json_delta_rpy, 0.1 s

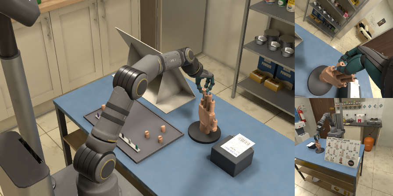R 645 92 204, 3 -1 -100, 95 -30 3, 10, tips 13 27 104, 21 48 106, 5 50 106. Base. Camera -356 -737 1111, 52 61 -59, 76 -65 0

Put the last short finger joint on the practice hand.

{"arm": {"position": {"x": -0.3, "y": 0.2, "z": -7.8}, "grip": 0.00}}
